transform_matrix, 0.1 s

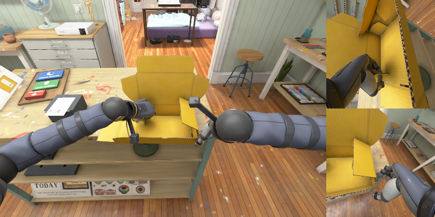R 467 -145 61, 12 32 -94, 81 -57 -9, 52, tips 15 13 125, 21 80 126, 4 80 125, -13 81 122, -27 83 109. L 593 69 26, 45 18 -87, -47 88 -6, 0, tips 14 -36 105, 20 -50 107, 7 -46 60, -10 -43 56, -22 -41 51. Base. Head -1 42. Camera 130 -2 500, 75 -1 -67, -2 -100 0
right matrix: 0.570 0.813 0.118 0.467 0.753 -0.575 0.319 -0.145 0.327 -0.093 -0.940 0.061; gripper: 0.052; thumb: 0.015 0.013 0.125; index: 0.021 0.080 0.126; middle: 0.004 0.080 0.125; ring: -0.013 0.081 0.122; little: -0.027 0.083 0.109
left matrix: -0.762 -0.466 0.450 0.593 -0.435 0.883 0.179 0.069 -0.481 -0.059 -0.875 0.026; gripper: 0.000; thumb: 0.014 -0.036 0.105; index: 0.020 -0.050 0.107; middle: 0.007 -0.046 0.060; ring: -0.010 -0.043 0.056; little: -0.022 -0.041 0.051
base: 0.000 0.000 0.000
head: -0.019 0.731

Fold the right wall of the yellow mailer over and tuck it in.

right matrix: 0.663 0.736 0.137 0.474 0.684 -0.670 0.288 -0.140 0.304 -0.097 -0.948 0.060; gripper: 0.053
left matrix: -0.768 -0.468 0.437 0.593 -0.433 0.882 0.183 0.071 -0.471 -0.049 -0.881 0.010; thumb: 0.019 -0.048 0.100; index: 0.022 -0.041 0.101; middle: 0.007 -0.045 0.063; little: -0.021 -0.041 0.051
